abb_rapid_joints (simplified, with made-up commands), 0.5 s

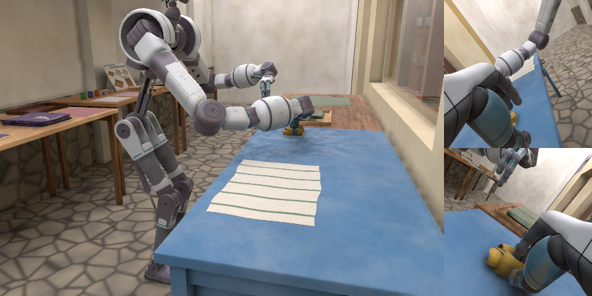R joints 65 21 -53 79 102 -63 -70, 685 108 849, -6 43 -90, -13 89 43, 15, tips 22 38 153, 30 74 155, 5 74 155. L joints 19 54 3 115 111 -74 -63, 508 291 964, 7 -41 -91, -14 90 -42, 52, tips 21 -22 153, 30 -94 155, 6 -95 154. Torso joints 497. Base. Camera 801 -1694 1272, -26 93 -28, 97 26 -2
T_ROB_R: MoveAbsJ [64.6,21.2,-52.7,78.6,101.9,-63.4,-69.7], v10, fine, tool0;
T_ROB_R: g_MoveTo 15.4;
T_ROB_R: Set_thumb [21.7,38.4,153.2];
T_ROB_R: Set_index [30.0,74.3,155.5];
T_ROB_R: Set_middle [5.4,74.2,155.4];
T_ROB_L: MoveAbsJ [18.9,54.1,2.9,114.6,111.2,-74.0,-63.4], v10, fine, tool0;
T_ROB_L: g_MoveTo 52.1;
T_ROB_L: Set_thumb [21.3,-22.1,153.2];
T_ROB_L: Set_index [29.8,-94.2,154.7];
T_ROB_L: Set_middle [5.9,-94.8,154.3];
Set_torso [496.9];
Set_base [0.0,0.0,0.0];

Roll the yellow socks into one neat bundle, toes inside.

T_ROB_R: MoveAbsJ [71.4,21.0,-59.2,83.0,91.7,-65.0,-55.6], v60, fine, tool0;
T_ROB_R: g_MoveTo 0.0;
T_ROB_R: Set_thumb [22.5,53.1,148.7];
T_ROB_R: Set_index [29.1,61.8,151.3];
T_ROB_R: Set_middle [5.8,69.0,152.4];
T_ROB_L: MoveAbsJ [18.8,54.2,3.0,114.7,111.2,-73.9,-63.3], v10, fine, tool0;
T_ROB_L: g_MoveTo 52.4;
T_ROB_L: Set_thumb [21.2,-22.1,153.0];
T_ROB_L: Set_index [29.9,-94.6,155.0];
T_ROB_L: Set_middle [5.8,-95.4,154.9];
Set_base [0.1,0.0,0.0];
